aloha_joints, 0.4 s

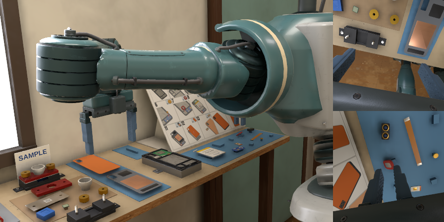R joints 91 66 -103 112 -94 78 -45, 410 -303 56, -1 0 -100, -100 -3 1, 19. L joints 123 79 -119 129 -83 89 -132, 335 322 154, 0 0 -100, 0 -100 0, 110. Torso joints 356. Base. Camera -340 779 415, 71 -67 -23, -69 -72 -4
[2.154, 1.387, -2.077, 2.244, -1.451, 1.558, -2.310, 1.00, 1.588, 1.147, -1.806, 1.952, -1.639, 1.366, -0.790, 0.17, 0.356, 0.000, 0.000, 0.000]

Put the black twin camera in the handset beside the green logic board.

[2.154, 1.387, -2.078, 2.245, -1.451, 1.558, -2.310, 1.00, 1.540, 1.277, -1.810, 1.900, -1.663, 1.320, -0.705, 0.17, 0.356, 0.000, 0.000, 0.000]
